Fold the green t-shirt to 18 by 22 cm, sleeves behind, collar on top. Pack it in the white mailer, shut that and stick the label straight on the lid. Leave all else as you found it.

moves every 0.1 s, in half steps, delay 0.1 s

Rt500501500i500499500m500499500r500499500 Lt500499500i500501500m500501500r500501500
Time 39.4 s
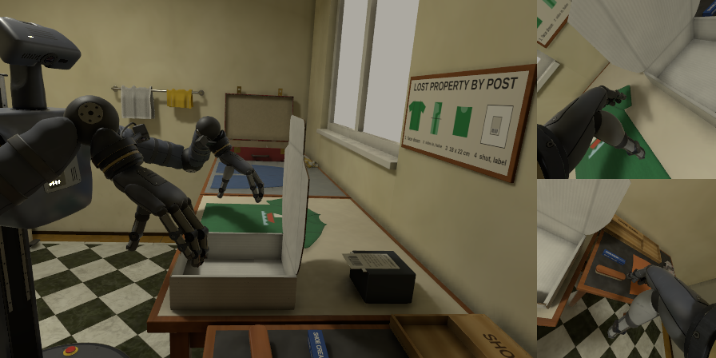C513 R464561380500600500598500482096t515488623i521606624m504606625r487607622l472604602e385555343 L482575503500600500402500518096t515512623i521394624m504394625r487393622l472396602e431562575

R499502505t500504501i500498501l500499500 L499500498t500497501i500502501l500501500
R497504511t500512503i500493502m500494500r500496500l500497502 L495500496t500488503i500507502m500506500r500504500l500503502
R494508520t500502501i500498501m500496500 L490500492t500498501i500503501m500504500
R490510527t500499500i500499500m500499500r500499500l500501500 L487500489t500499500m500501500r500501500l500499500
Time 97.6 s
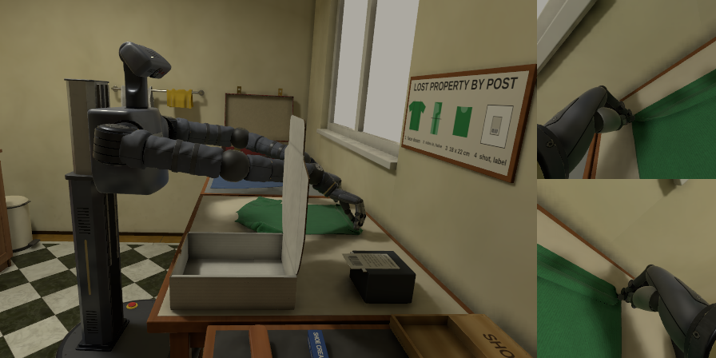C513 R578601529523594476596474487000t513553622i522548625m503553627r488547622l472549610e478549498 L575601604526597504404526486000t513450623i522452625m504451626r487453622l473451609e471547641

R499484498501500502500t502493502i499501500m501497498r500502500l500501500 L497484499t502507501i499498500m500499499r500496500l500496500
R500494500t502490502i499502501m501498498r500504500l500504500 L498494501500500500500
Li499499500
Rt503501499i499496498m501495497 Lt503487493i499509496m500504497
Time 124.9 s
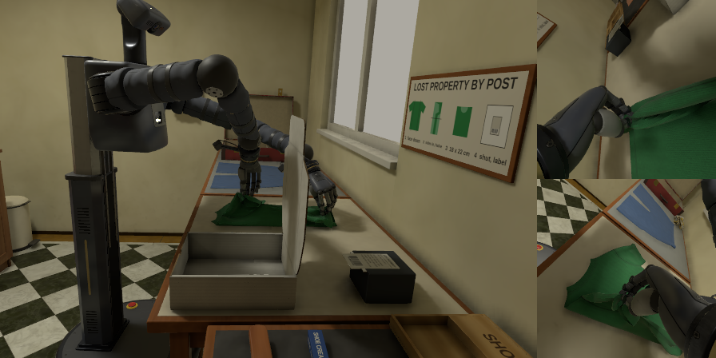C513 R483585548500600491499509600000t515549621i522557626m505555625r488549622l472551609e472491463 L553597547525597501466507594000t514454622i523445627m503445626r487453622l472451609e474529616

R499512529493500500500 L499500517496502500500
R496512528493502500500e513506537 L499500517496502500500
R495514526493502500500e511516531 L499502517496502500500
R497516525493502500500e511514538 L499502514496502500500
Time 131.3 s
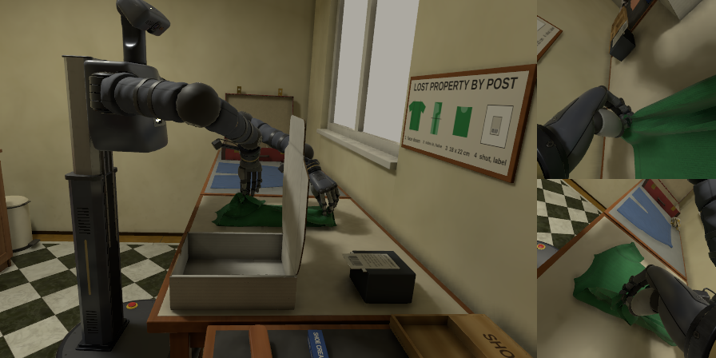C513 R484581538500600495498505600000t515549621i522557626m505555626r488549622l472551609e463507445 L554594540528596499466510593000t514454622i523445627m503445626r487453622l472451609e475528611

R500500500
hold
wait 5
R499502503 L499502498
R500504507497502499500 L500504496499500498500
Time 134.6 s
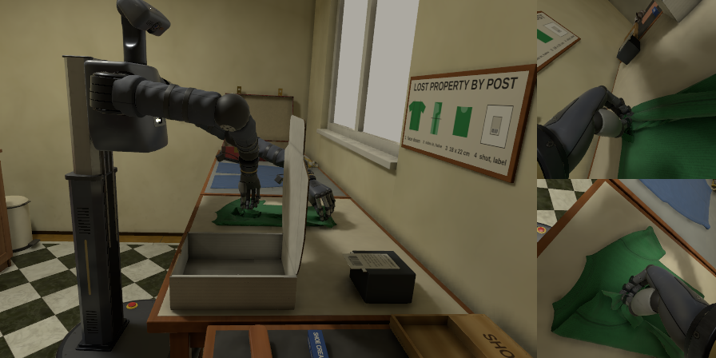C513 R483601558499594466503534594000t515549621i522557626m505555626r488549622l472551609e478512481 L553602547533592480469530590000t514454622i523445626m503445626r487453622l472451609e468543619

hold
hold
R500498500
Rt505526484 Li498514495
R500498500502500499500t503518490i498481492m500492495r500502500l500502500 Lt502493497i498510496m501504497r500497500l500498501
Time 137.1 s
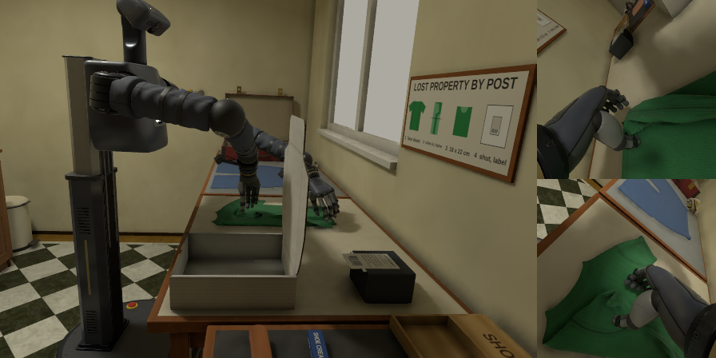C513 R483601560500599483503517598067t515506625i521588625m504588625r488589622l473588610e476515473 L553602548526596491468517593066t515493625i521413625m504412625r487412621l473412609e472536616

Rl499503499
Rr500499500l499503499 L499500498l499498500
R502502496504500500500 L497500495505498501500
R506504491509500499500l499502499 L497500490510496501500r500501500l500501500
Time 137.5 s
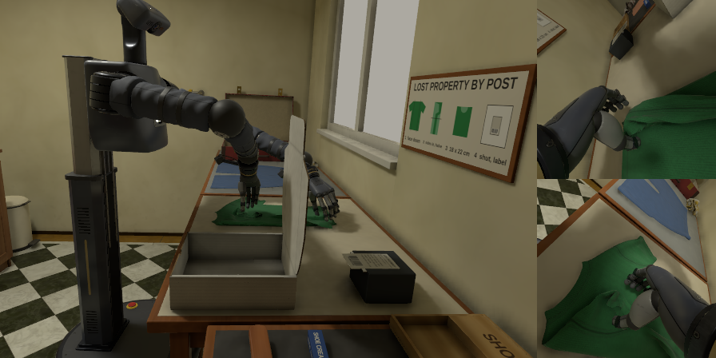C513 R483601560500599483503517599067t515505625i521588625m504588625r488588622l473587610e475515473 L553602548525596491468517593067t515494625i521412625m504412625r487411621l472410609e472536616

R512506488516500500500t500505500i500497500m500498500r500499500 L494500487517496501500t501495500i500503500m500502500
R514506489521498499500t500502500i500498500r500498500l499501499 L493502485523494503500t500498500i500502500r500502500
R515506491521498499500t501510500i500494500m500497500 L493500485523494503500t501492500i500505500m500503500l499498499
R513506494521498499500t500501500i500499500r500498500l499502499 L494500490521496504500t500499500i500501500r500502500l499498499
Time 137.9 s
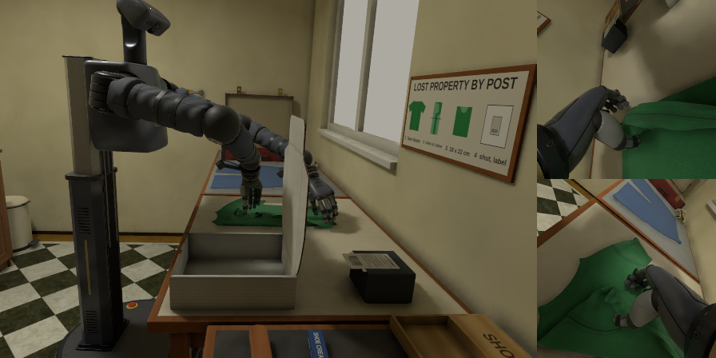C513 R486602558500600498502502600061t515510625i521585625m504586625r488587622l473585610e472520465 L552602545524597507464502593061t515490625i521415625m504414625r487413621l473415610e475530611

R505504501519498500500t500506500i500496500m500498500 L496500500515496505500t500495500i500503500
R503500510519498500500t500498500i500501500r500498500l500498500 L498500508510498505500t500502500i499500500m500501500r500502500l500502500
R500498519516498500500l499502499e493518497 L500498516509500504500i499500500m500501500l500502500
R498498524513498499500t500498500i501500500m500498500r500498500 L501498521507500503500t500501500i500501500m500502500r500502500l499497499
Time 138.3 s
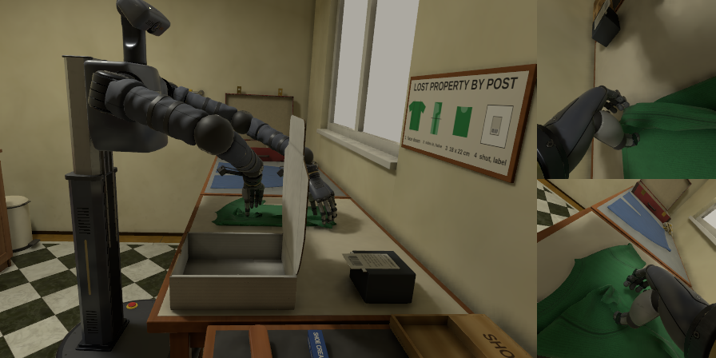C513 R487602560500599511501489599057t515511625i521584625m504584625r488585622l474581611e469525461 L551602547520596517462492592058t515489625i520417625m504416625r487415621l474420611e476527608

R499498529510498501500i500499500l499505498 L500500523505500504500i501500500l499495498
R499500529508500502500m500499500l499505498 L499502522505500504500m500501500r500502500l498493498
R499500526509500499500t500505500i500497500m500499500r500494500l499498498 L499500522505500504500t500495500i500503500m500501500r500506500l499501498
R500500523508498498500t500500499i500499500r500498500l499504498 L500500523503502505500t500499500i500501500r500503500l499495498
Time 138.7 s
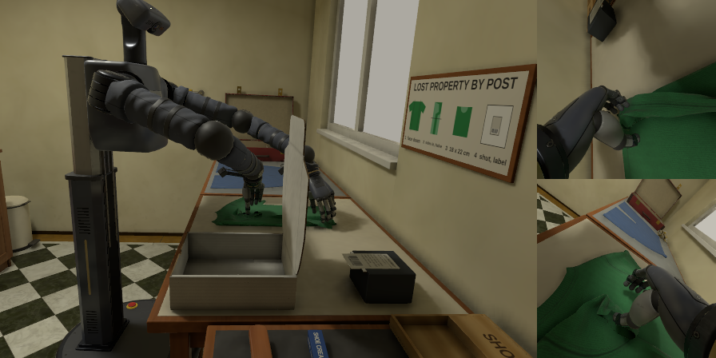C513 R486602566500598518500482598057t515511625i521583625m504583625r488583622l473583611e469528463 L551602551518596520463488592057t515489625i521417625m504417625r487417621l473418611e476527609

R499500522506498499500t500505500i500497500m500498500r500495500l500496498 L500500523502502503500t500495500i500503500m500502500r500505500l499504498
R498500524505500501500t499500500i500499500m500499500r500500499l500501499 L498502524502500503500t499500500i500501500m500501500r500500501l500499499
R498502524505500501500m500499500r500502500l500501500 L499502526502500503500t500501500m500501500r500498500l500499500
R500502523504498500500t500499500m500499500r500502500l500502500 L501502525502500503500t500501500m500501500r500498500l500498500
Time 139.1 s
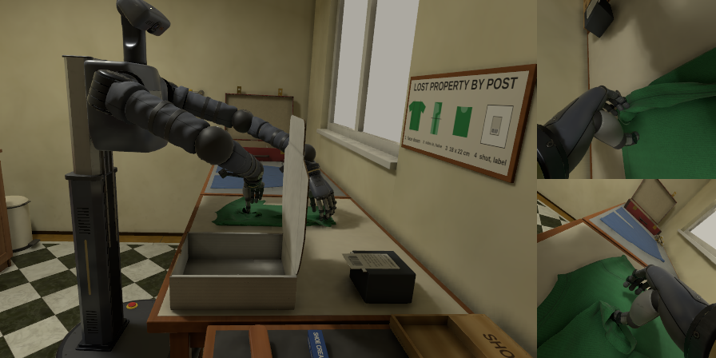C513 R486602572500597523499477597052t515514625i521580625m504581625r488580621l473582609e469532467 L551602557515596522464485592052t515486625i521420625m504418626r487420622l473418609e476527612

R500500523 L498502524502500503500e502492511
R497500523 L498500524502502503500
R499500522 L499500526
R498500524e508496521 L498500524499500503500
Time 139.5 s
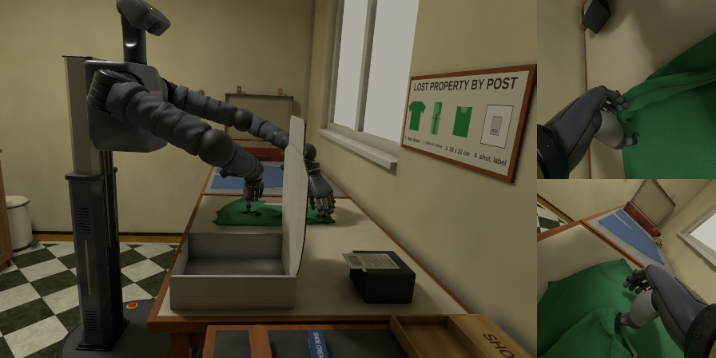C513 R486602577500597524498476597052t515514625i521580625m504581625r488581622l473583609e470534471 L551603563513596523465483592052t515486625i521420625m504419626r487419621l473418609e476526615

R498500524500498500500e507498524 L498500524
R500500523e505504523 L498500524499502503500
R499500522e505504523 L498502524
R499500522e504500519 L500502523
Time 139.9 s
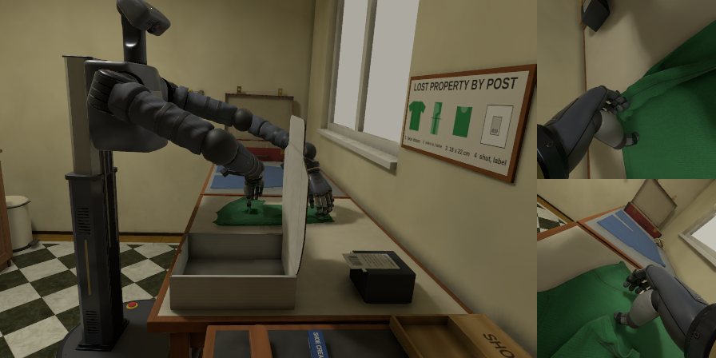C513 R486603582499597524498476597052t515514625i521580625m504581625r488581622l473583609e471534475 L550603567512597522466483592052t515486625i521420625m504419626r487419621l473418609e475526618

R501500521e503500517 L499500522499500503500
R499500517500498500500e503502517 L498500520
R498500513e501502513 L499500514
R501500509e501502509 L499500510
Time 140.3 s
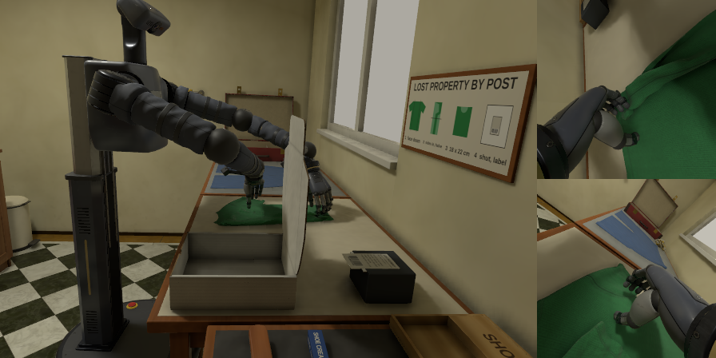C513 R486603586499597524497476597052t515514625i521580625m504580625r488581622l473583609e472534479 L550603572510597522466483593052t515486625i521419625m504419626r487419621l473418609e474526621

Re500500504
R498500501
hold
Li500501500
hold
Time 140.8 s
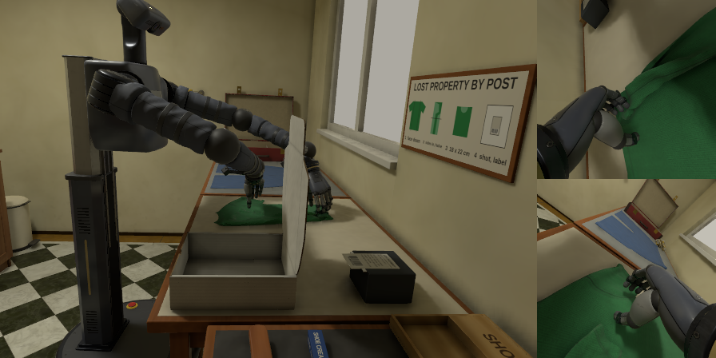C513 R486603587499597524497476597052t515514625i521580625m504580625r488581622l473583609e472534480 L550603573510597522466483592052t515486625i521420625m504419626r487419621l472418609e474526622

Lt500499500r500502500l500502500
L500496500497500499500i500501500m500501500r500501500l500501500
L500490500r500503500l500503500
L497482499495500499500t500492499i500504499m500502499r500505500l500505500
L496478498492500498500t500497500i500503500m500504500r500503500l500503500
L498478497491500496500t500493499i500504500m500503500r500504500l500503500
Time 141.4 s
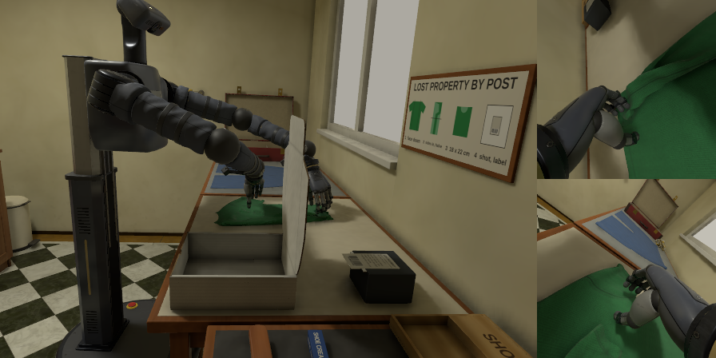C513 R486603587499597524497476597052t515514625i521580625m504580625r488581622l473583609e472534480 L550601573511597520466485593048t515484624i521421625m504420625r487423622l472421609e474525624

L498482492491500496500t501483497i500509499m500506499r500504500l500503500
L498490485489500497500t500499500i500501500m500501500r500503500
L496498481488502496500t500491498i500506499m500504499r500504500l500504500
L495500477488504496500t499506502i500500501m500502501r501500500l500501500
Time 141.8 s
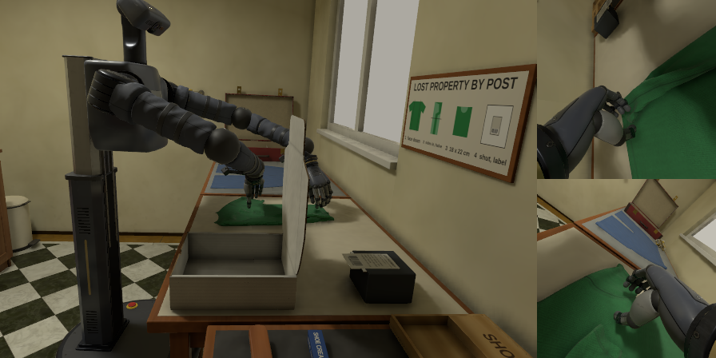C513 R486603587499597524497476597052t515514625i521580625m504580625r488581622l473583609e472534480 L550597570513598512466493594030t516472623i521429625m504426625r487428621l472425609e473525628

L496500474488504496500t500498500i500502500m500501500r500501500l500501500
L496500474491504496500t501487497i500507499m500504499
L497502479493502497500t500498500i500501500m500501500
L497506483495502499500t500506502m500502501
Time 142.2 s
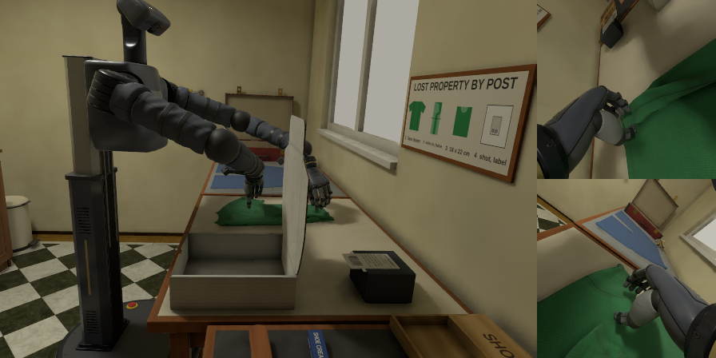C513 R486603587499597524497476597052t515514625i521580625m504580625r488581622l473583609e472534480 L549597565517598504469502595025t515470623i521431625m504428625r487429622l472427609e472528628

L498512489t499511502
L500518496497500499500
L500522496
L499518498
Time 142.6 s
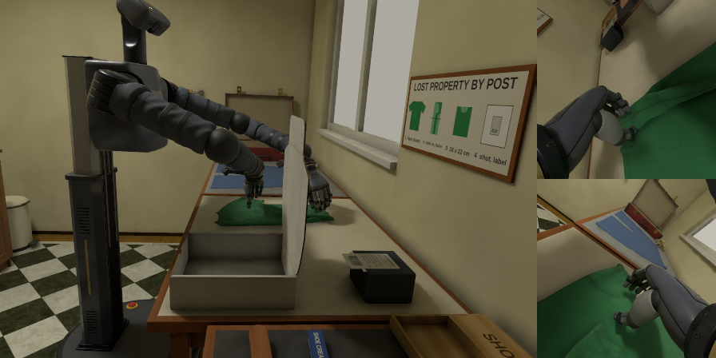C513 R486603587499597524497476597052t515514625i521580625m504580625r488581622l473583609e472534480 L549600562518598501469505595031t515476624i521431625m504430626r487429622l472427609e472531627

L499512498
hold
hold
hold
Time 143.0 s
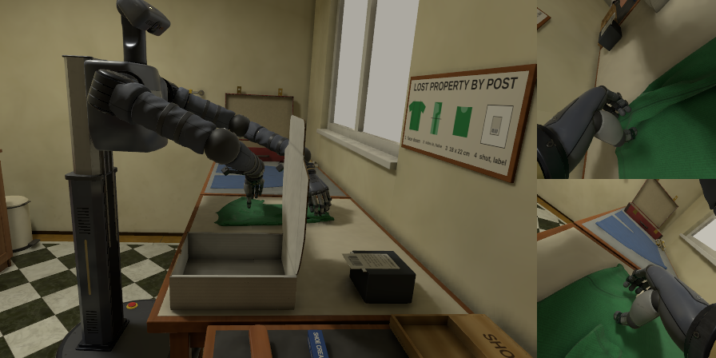C513 R486603587499597524497476597052t515514625i521580625m504580625r488581622l473583609e472534480 L548603562518598500469505595032t515477624i521430625m504430626r487429621l472427609e471533625

hold
L500502500
hold
L500500500
hold
L500500500
L500502500
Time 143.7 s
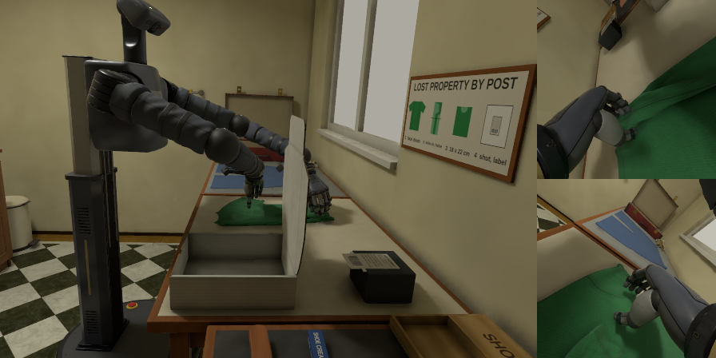C513 R486603587499597524497476597052t515514625i521580625m504580625r488581622l473583609e472534480 L549603562518598501469505595032t515477624i521430625m504430626r487429621l472427609e471533625

hold
hold
L500502500
hold
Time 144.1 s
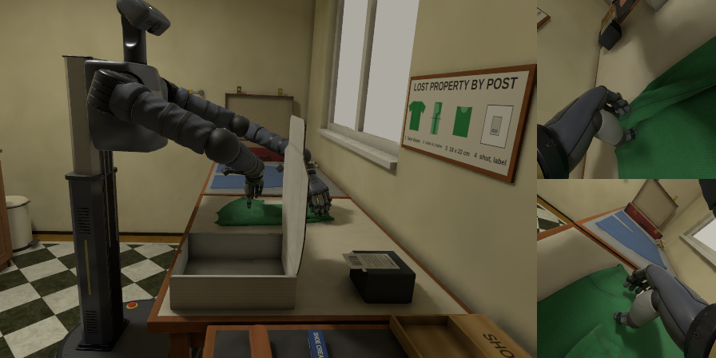C513 R486603587499597524497476597052t515514625i521580625m504580625r488581622l473583609e472534480 L549603562518598501469505595032t515477624i521430625m504430626r487429621l472427609e471533625

hold
hold
L500500500
L500502500
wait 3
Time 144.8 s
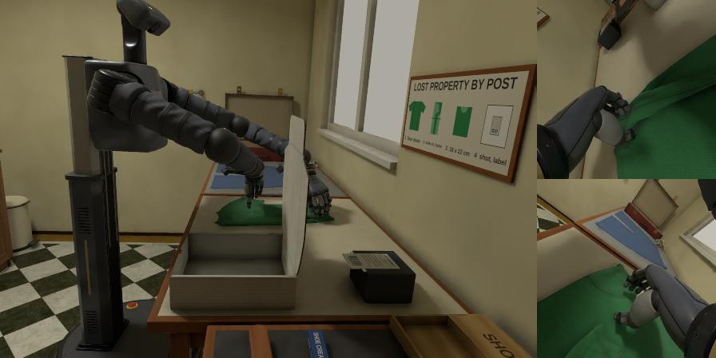C513 R486603587499597524497476597052t515514625i521580625m504580625r488581622l473583609e472534480 L549604562518598501469505595032t515477624i521430625m504430626r487429621l472427609e471533625

L500500500
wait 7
L500502500
L500504500t500499500m500501500r500503500l500503500
L502504499t501491498i500504499m500503499r500506500l500507500
Lt502482496i500508498m500505498
Lt502478494i500511498m500506498r500504500
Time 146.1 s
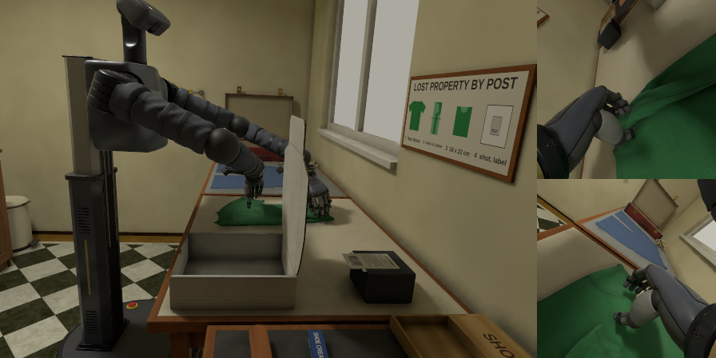C513 R486603587499597524497476597052t515514625i521580625m504580625r488581622l473583609e472534480 L549605562518598501469505595028t515474624i521431625m504431625r487432622l472430609e471534624

Lt501485496m500505499r500503500l500502500
Lt501489496i499507498m500505499r500503500l500503500
L499500498t500497499i499504499r500504500l500504500
Lt500498500m500503500l500504500
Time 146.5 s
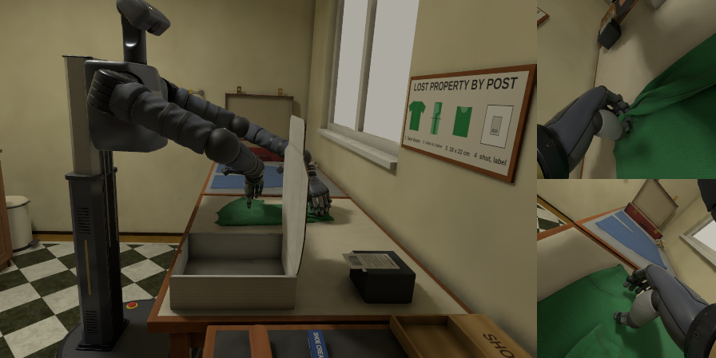C513 R486603587499597524497476597052t515514625i521580625m504580625r488581622l473583609e472534480 L549605562518598501469505595002t517456620i521440623m504438623r487437622l472435609e471534624

Lt500500501i500503500m500501501r500503500
Lt500498500i500504499m500502500r500502500l500502500
Lt500495499i500506499m500503500r500503500l500502500
Lt501493497i500507498m500503499l500502500
Lt501489495i500509497m500504499r500502500l500502500
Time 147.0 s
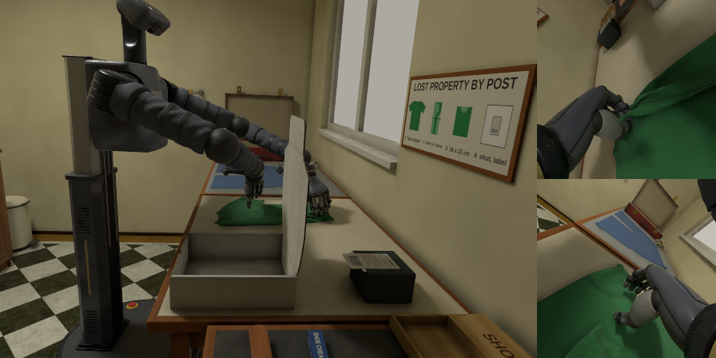C513 R486603587499597524497476597052t515514625i521580625m504580625r488581622l473583609e472534480 L549605562518598501469505595001t516457621i520441624m504441624r487442622l472440609e471534624

L501500497t502485493i500511496m500505498r500502500l500502500
Lt503479489i499515494m500507497
Lm500506498
Lt503477487i499518493m500506497r500501500l501501500
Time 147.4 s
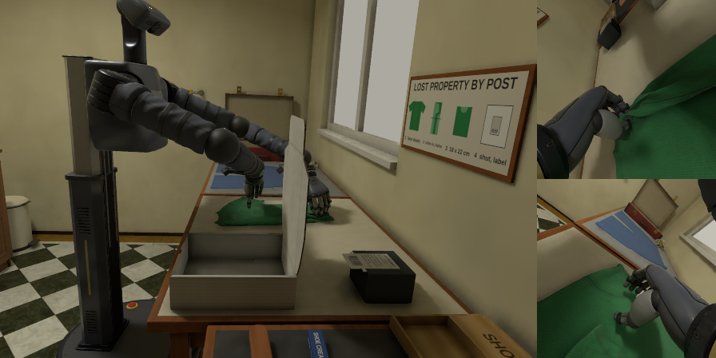C513 R486603587499597524497476597052t515514625i521580625m504580625r488581622l473583609e472534480 L549605561518598501469505595000t516455620i521441624m504444623r487444622l472442609e471534623

Lt504475486i500519493m501507498
Lt504474485i500520492m501507497r500501500l500501500
Li500521492m501508497r500501500l500501500
Lt504473484r500502500l500502500
Lm500509496
Lt504472484i499522491r500502500l500502500
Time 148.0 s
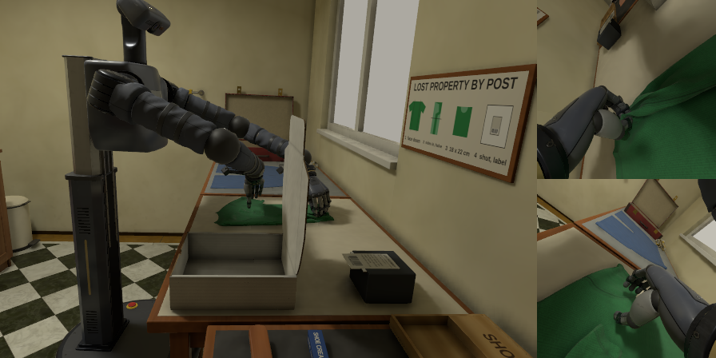C513 R486603587499597524497476597052t515514625i521580625m504580625r488581622l473583609e472534480 L549605561518598501469505595000t516455621i521441625m505445624r487446622l472444609e471534623

hold
Lm501509496
Lt504472484l500501500
Li500523490r500501500
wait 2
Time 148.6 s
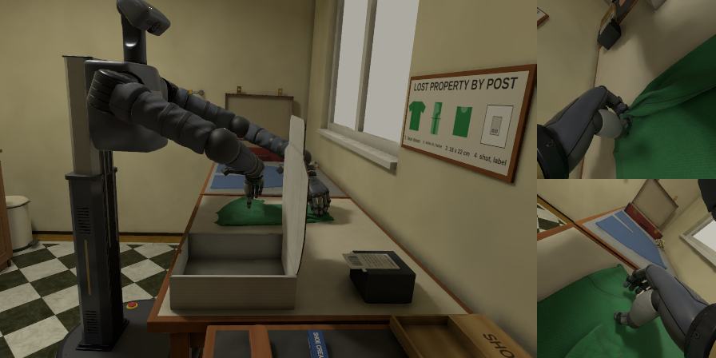C513 R486603587499597524497476597052t515514625i521580625m504580625r488581622l473583609e472534480 L549605561518598501469505595000t515454621i517440625m504446624r487448622l472446609e471534623

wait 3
L501494497
L501490497
L499484498499498498500i503524490
L497480499
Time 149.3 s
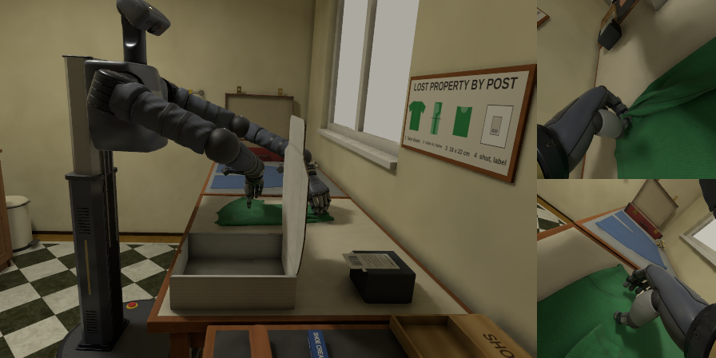C513 R486603587499597524497476597052t515514625i521580625m504580625r488581622l473583609e472534480 L549604561518598500469505595000t515454621i517440625m504446624r487449622l472447609e471533623

L498474497m500509496
L499474494502498499500t503472484m500509496
L500474493t502472483l500501500
L499474491i497525489r500501500
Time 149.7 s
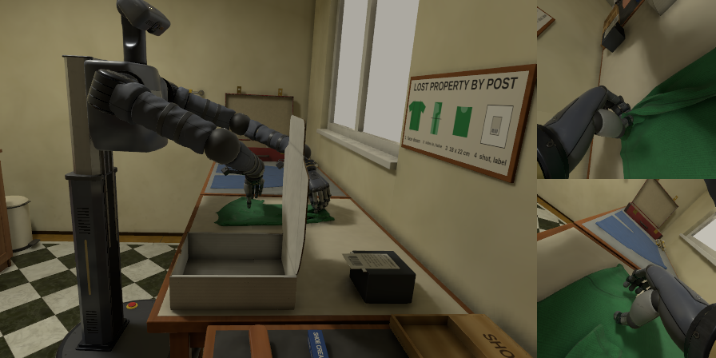C513 R486603587499597524497476597052t515514625i521580625m504580625r488581622l473583609e472534480 L549599560519598501468505595000t518453621i522440626m504448624r487449622l472447609e472530626

L499474491499500498500t502472483m500508496
L500474488501500497500
L502476487t502472483
L500478484502498499500t502472483r500501500l500501500
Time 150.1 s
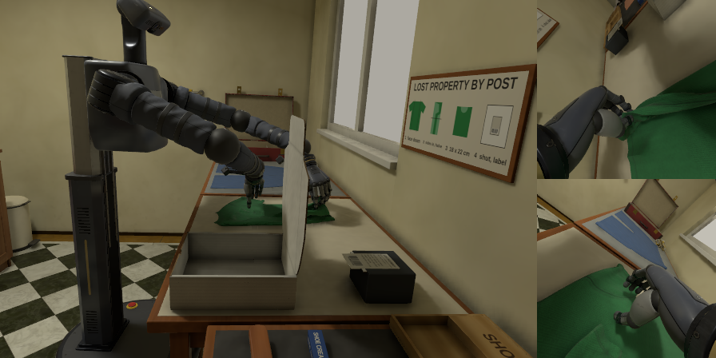C513 R486603587499597524497476597052t515514625i521580625m504580625r488581622l473583609e472534480 L549593558520598501468505594000t518453621i525440626m503449623r487450622l472447609e473527627

L501480483503498498500
L500478481
L500480477503500501500e510476485
L502480476504498500500e510476482
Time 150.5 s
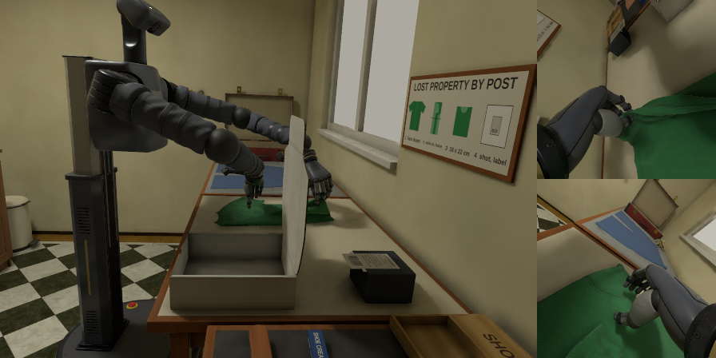C513 R486603587499597524497476597052t515514625i521580625m504580625r488581622l473583609e472534480 L549588555521598503467504594000t518452621i525440626m503450623r487450622l472448609e474524626

L501484478504498500500e509482483
L500486481504500500500e505486485
L501490486
L501492490502500499500
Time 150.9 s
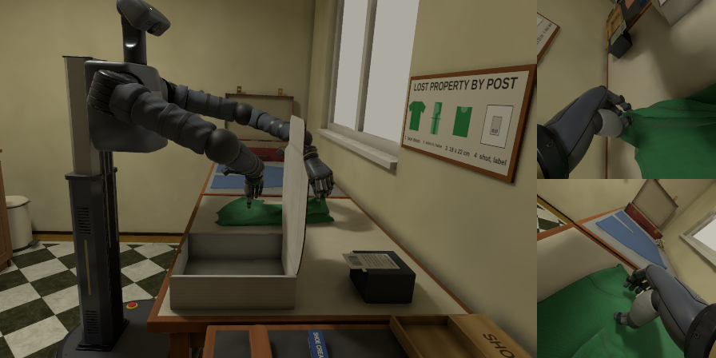C513 R486603587499597524497476597052t515514625i521580625m504580625r488581622l473583609e472534480 L549585550521598506466501594000t518452621i525440626m503450623r487450622l472448609e476520622

hold
L501498497
hold
hold
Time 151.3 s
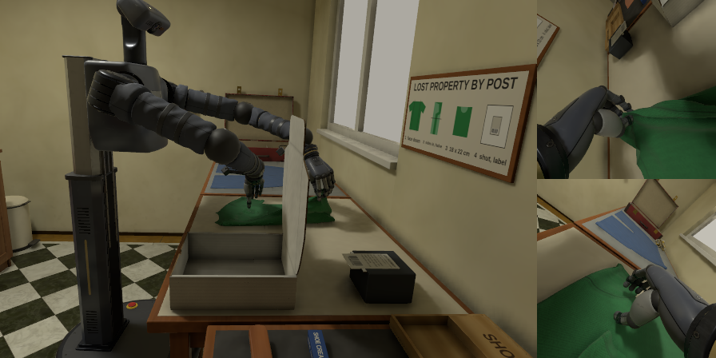C513 R486603587499597524497476597052t515514625i521580625m504580625r488581622l473583609e472534480 L550584549522597507466501594000t518452621i525440626m503450623r487450622l472448609e476519621

hold
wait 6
L500502496
L499504491
L501506486502498499500
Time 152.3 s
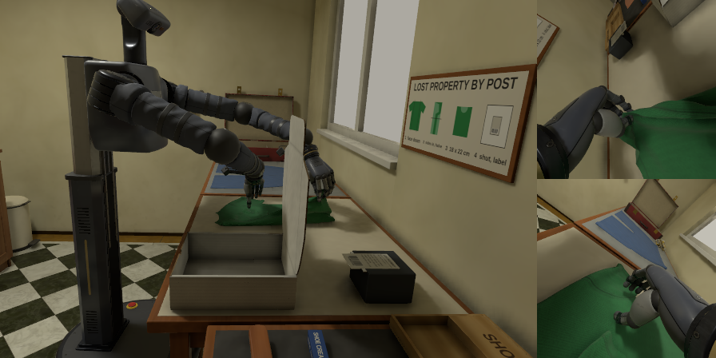C513 R486603587499597524497476597052t515514625i521580625m504580625r488581622l473583609e472534480 L550584548522597507466501594000t518452621i525440626m503450623r487450622l472448609e476519620

L502508485
L500510481503500498500
L501512478
L501514478501498497500
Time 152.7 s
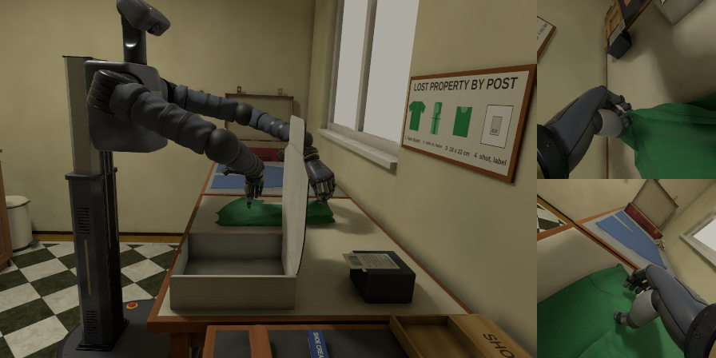C513 R486603587499597524497476597052t515514625i521580625m504580625r488581622l473583609e472534480 L550586544522597509465499594000t518452621i525440626m503450623r487450622l472448609e477520617

L501514478
L502516480501498497500
L500518481501498497500
L500522481498498497500
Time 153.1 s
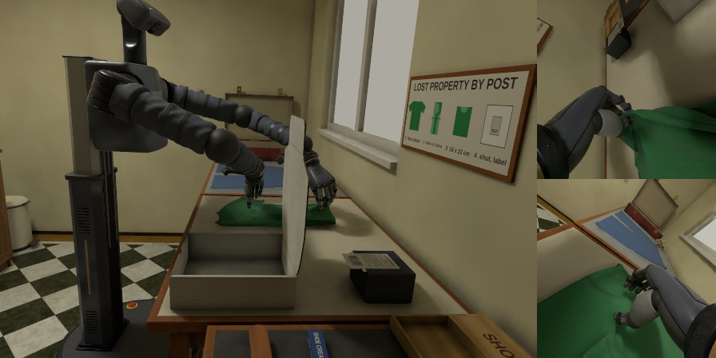C513 R486603587499597524497476597052t515514625i521580625m504580625r488581622l473583609e472534480 L550590540524597510464500593000t518452621i525440626m503450623r487450622l472448609e477522612

L501522483495498496500
L501520490494498494500
L500518496492498495500
L499514505491500496500
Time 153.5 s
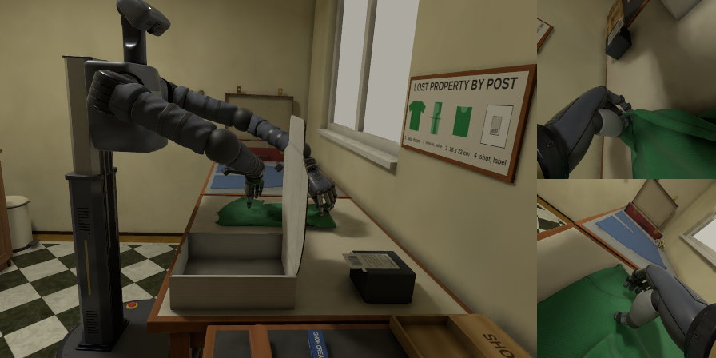C513 R486603587499597524497476597052t515514625i521580625m504580625r488581622l473583609e472534480 L550595537527596506462505592000t518452621i525440626m503450623r487451622l472448609e476526610

L499508517489500497500
L498506527485502498500
L499506533483502499500
L497508534485502498500
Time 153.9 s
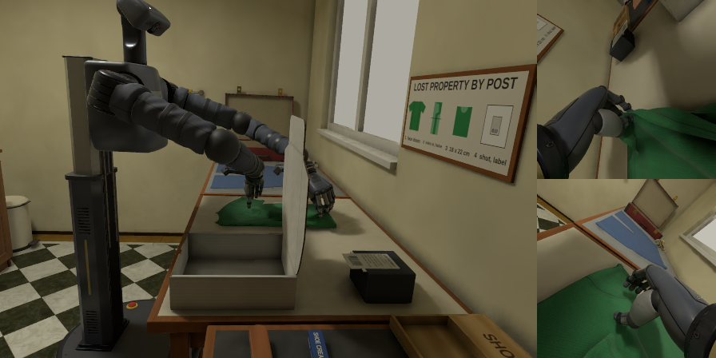C513 R486603587499597524497476597052t515514625i521580625m504580625r488581622l473583609e472534480 L550596540529596497463514592000t518452621i525440626m503450623r487450622l472448609e475529615

L497508530486502497500
L497510525486504497500
L497512525486502497500
L497514525486502497500
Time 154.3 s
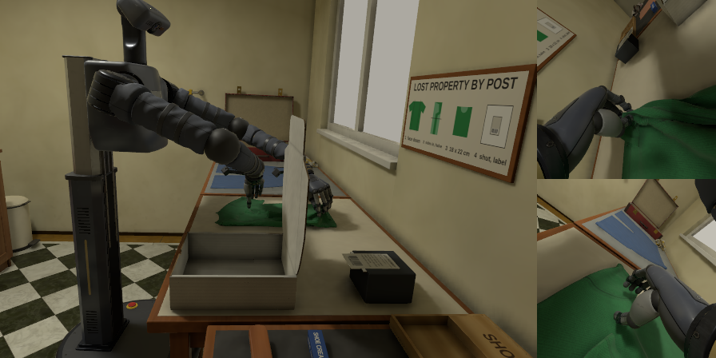C513 R486603587499597524497476597052t515514625i521580625m504580625r488581622l473583609e472534480 L550599547531594485465526590000t518452621i525440626m503450623r487451622l472448609e470537625

L496512524486502497500
L497512523487502498500
L497512518489502497500
L498510513493500497500
